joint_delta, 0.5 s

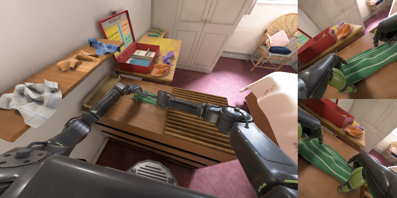R joints 66 9 -95 76 22 -62 92, 577 48 729, 14 13 -98, 99 -4 14, 53, tips 15 -1 126, 15 92 127, 6 43 74, -10 40 66, -22 40 59. L joints 32 30 -32 85 34 -53 20, 596 199 731, 11 -16 -98, -98 14 -14, 54, tips 15 1 126, 15 -93 127, 6 -44 74, -10 -40 65, -21 -39 59. Torso joints 351. Base. Head 12 50. Camera 99 18 1315, 63 13 -77, 21 -98 0

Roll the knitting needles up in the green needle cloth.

R499485494448547535473505t500497499i500505499m500501500r500500501l501500500 L519484487451512490483501t500503499i500497499m500500501r500500500l500500500 B500500500 E499500
